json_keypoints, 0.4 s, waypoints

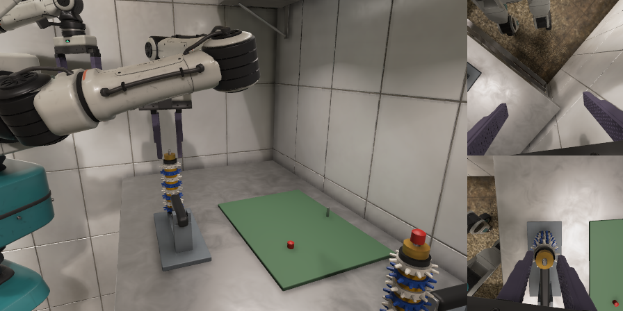R 374 -244 1056, 0 0 -100, 54 -84 0, 40. L 427 107 1200, 0 0 -100, 0 100 0, 128. Base. Camera -247 -697 1272, 88 38 -29, 39 -92 -1
{"right": {"points": [373.3, -243.7, 1176.2, 357.1, -218.8, 1056.1, 389.9, -269.4, 1056.3]}, "left": {"points": [427.2, 106.9, 1319.9, 427.2, 180.8, 1199.9, 427.4, 32.8, 1200.0]}, "base": [0.0, 0.0, 0.000]}

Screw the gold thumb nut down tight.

{"right": {"points": [373.3, -243.7, 1176.4, 361.8, -225.9, 1056.3, 385.2, -262.4, 1056.5]}, "left": {"points": [427.2, 107.0, 1320.0, 427.2, 180.9, 1199.9, 427.4, 32.9, 1200.0]}}
